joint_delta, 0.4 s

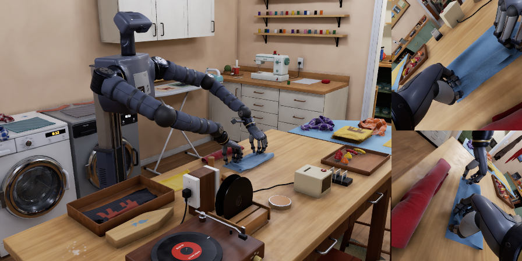R joints 68 4 -104 67 67 -30 10, 533 136 18, 2 1 -100, 44 90 2, 32, tips 15 23 125, 21 69 125, 4 70 125, -13 72 122, -28 74 110. L joints 61 52 -89 73 83 -26 -6, 615 318 17, 2 -1 -100, -90 44 -2, 14, tips 15 -32 124, 21 -60 125, 4 -63 125, -13 -62 122, -28 -63 110. Torso joints 816. Base. Camera 1136 -1514 734, -41 86 -30, 90 43 -2

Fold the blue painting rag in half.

R500512500517489499510509t500496500i499505499m500505499r501503499l501503500 L497508500509497502503505t500502500i500495500m500498500r500499500l501497500 B500500500
